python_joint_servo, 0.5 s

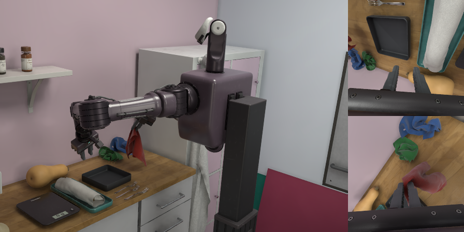R joints 15 3 -24 115 -36 -94 -73, 526 -41 1113, 58 5 -81, -57 -68 -46, 9. L joints 85 79 -99 112 -47 1 120, 498 280 1065, 37 -37 -85, 8 93 -37, 29. Torso joints 883. Base. Camera -760 1256 1708, 60 -75 -27, -77 -64 6
right.servo_j([0.264, 0.060, -0.425, 2.009, -0.636, -1.644, -1.270])
right.gripper.move(0.009)
left.servo_j([1.482, 1.381, -1.726, 1.949, -0.818, 0.025, 2.100])
left.gripper.move(0.029)
torso.move(0.883)
base.move(0.000, 0.000, 0.000)

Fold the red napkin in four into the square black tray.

right.servo_j([0.304, 0.142, -0.491, 2.124, -0.552, -1.643, -1.059])
right.gripper.move(0.006)
